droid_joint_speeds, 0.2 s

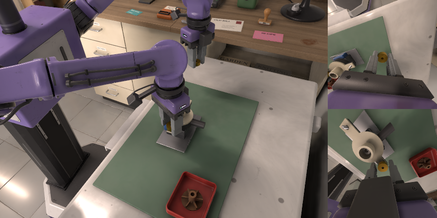R joints 125 15 57 77 100 95 142, 553 -70 95, 0 0 -100, 83 -55 0, 36. L joints 131 31 54 83 94 102 152, 553 185 131, 0 0 -100, 57 82 0, 27. Torso joints 629. Camera 704 -459 582, -28 64 -71, 94 35 -5

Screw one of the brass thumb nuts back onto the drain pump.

[0.10, -0.01, 0.02, -0.06, 0.02, 0.14, -0.10, 0.61, -0.16, -0.43, 0.18, -0.25, 0.09, -0.02, 0.24, 1.00, 0.001]
